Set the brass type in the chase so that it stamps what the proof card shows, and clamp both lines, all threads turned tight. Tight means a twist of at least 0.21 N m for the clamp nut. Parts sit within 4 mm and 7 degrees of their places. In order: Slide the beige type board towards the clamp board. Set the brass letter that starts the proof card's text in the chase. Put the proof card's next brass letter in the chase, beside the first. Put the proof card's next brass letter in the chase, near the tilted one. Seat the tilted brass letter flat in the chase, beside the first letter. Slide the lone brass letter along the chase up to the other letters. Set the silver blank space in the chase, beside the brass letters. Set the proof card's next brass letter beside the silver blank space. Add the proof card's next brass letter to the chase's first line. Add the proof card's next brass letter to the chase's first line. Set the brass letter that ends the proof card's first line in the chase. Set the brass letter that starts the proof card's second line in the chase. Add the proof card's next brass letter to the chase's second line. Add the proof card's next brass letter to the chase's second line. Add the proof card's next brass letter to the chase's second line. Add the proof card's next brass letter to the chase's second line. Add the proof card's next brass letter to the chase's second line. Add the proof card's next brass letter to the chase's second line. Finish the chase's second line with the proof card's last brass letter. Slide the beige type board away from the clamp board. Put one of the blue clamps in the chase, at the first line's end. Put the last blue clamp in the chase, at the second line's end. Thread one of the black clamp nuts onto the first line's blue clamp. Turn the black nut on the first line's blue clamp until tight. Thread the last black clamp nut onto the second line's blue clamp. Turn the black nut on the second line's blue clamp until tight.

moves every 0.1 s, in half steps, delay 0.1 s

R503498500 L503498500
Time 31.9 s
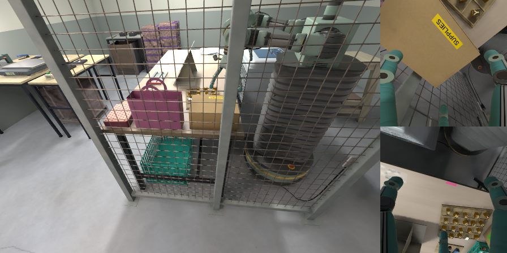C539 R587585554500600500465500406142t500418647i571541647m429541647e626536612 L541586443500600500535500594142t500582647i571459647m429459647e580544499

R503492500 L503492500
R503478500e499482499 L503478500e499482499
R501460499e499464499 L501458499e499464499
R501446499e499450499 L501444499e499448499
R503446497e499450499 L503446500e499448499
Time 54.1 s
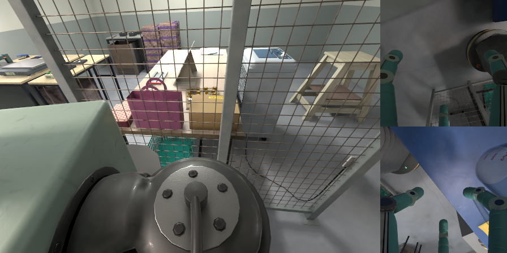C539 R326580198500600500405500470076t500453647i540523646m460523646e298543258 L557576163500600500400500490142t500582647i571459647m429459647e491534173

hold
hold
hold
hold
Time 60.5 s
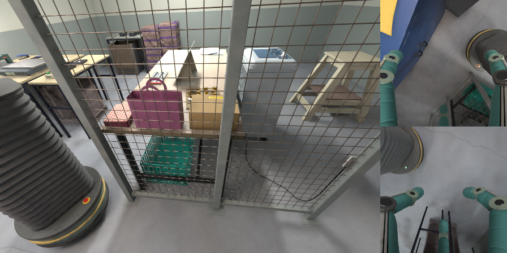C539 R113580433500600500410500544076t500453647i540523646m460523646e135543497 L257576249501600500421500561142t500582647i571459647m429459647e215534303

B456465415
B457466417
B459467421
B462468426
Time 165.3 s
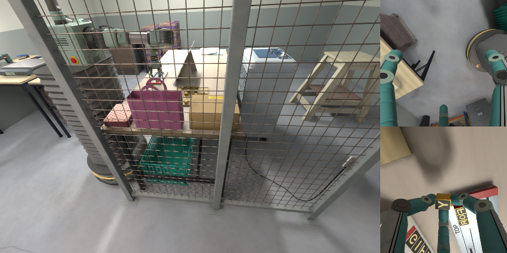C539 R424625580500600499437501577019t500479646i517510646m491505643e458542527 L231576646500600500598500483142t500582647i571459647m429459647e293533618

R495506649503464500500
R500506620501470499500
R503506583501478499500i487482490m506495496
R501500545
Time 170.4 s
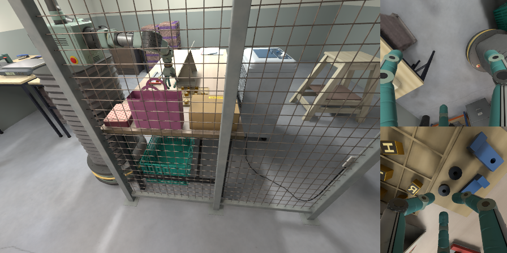C539 R461626529499600500400499509035t500474646i522512646m478513647e446537466 L231576646500600500598500483142t500582647i571459647m429459647e293533618

R627498395500472497500
R624498392500472497500
R620500388501474499500
R609502388500474500500e503508503
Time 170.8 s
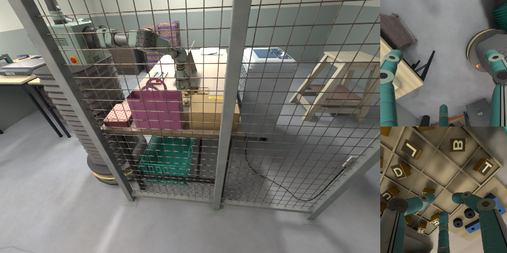C539 R481626514499600500400499495035t500474646i522512646m478513647e444535463 L231576646500600500598500483142t500582647i571459647m429459647e292533618

R593504395499478499500
R565504421500482497500
R537502447500488497500
R517498474
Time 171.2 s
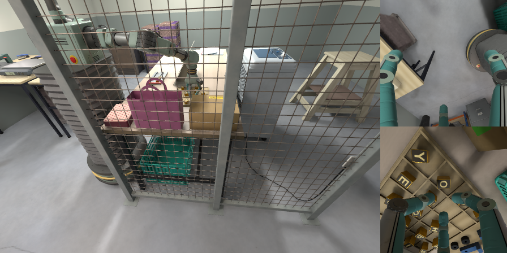C539 R498627497499600500402499482035t500474646i522512646m478513647e444537463 L231576646500600500598500483142t500582647i571459647m429459647e292533618

hold
hold
hold
R497506497
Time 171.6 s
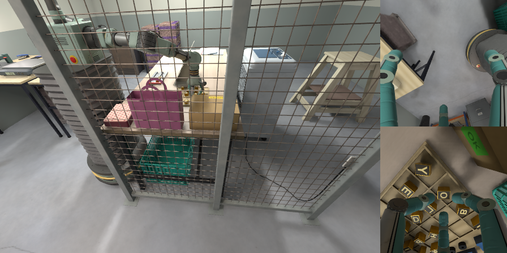C539 R500628494500600500402500480035t500474646i522512646m478513647e444537463 L231576646500600500598500483142t500582647i571459647m429459647e292533618

R496516499
R496528499
R497534500
R499532499
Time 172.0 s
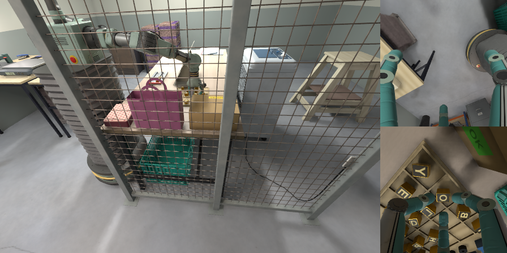C539 R500632493500600500402500480035t500474646i522512646m478513647e445539464 L231576646500600500598500483142t500582647i571459647m429459647e292533618

R499524499
hold
hold
hold
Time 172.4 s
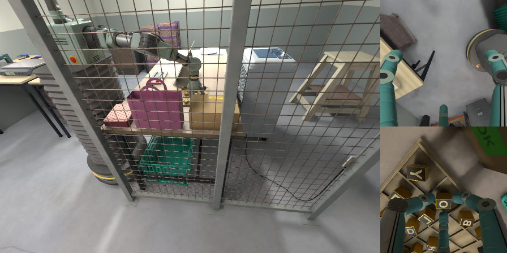C539 R500635493500600500402500480035t500474646i522512646m478513647e446541465 L231576646500600500598500483142t500582647i571459647m429459647e292533618

Rt500503500i497499500m503498500
Rt500511500i490495500m510494500
Rt500511500m510494500
Rt500501499i498498498m503498498
Rt500505495i491492493m506496494
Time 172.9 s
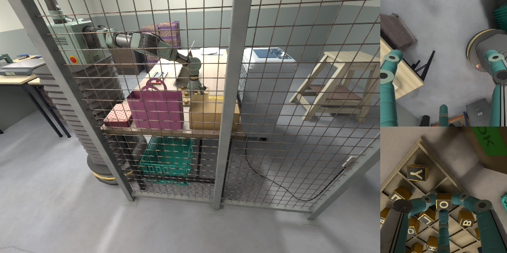C539 R500635493500600500402500480023t500480648i518513648m486508647e446541465 L231576646500600500598500483142t500582647i571459647m429459647e292533618

Rt500512492i484487488m512493490
Rt500514493m513493492
Rt500515494i485487491
Rt500510496i491490495m504498499
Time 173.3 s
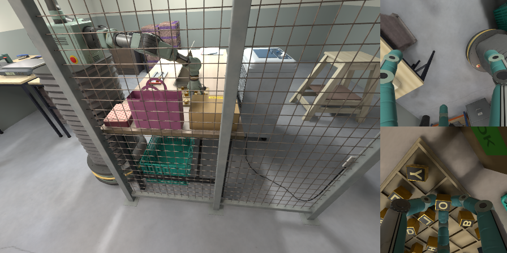C539 R500635493500600500402500480019t500479645i516512645m490506642e446541465 L231576646500600500598500483142t500582647i571459647m429459647e292533618

Ri491489495
hold
Ri491488494
hold
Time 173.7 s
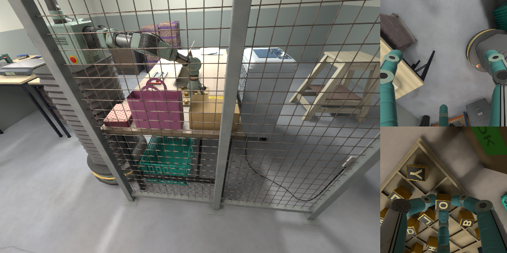C539 R500635493500600500402500480020t500479646i516512645m489506643e446541465 L231576646500600500598500483142t500582647i571459647m429459647e292533618

R499492499
R499484499
R497468500
R497450500e494480489
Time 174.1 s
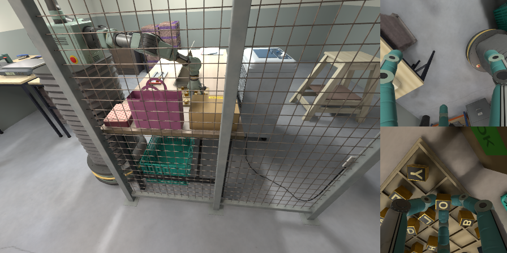C539 R500634493500600500402500480020t500479646i517511645m489506643e445540465 L231576646500600500598500483142t500582647i571459647m429459647e292533618

R487444507500502500500i491487494e491476486 Le501500499
R469450520500506500500t500511495i490486493m505497497e488474483
R441466546500512500500t500513495i488485492m507496496e488478483 Le500508500
R412480571500518500500t500515494i486485491m509495495e487484482
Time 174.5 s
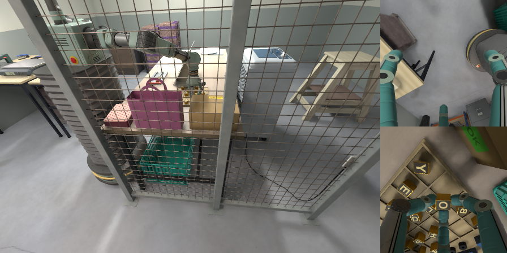C539 R497627496500600500402500482020t500479646i517511645m490506643e443535462 L231576646500600500598500483142t500582647i571459647m429459647e292533618

R390492594500524500500t500516493i485484490m509494495e493492490
R377496604500526500500e500498500
R374496609500528500500m508495495
R374496612501528501500
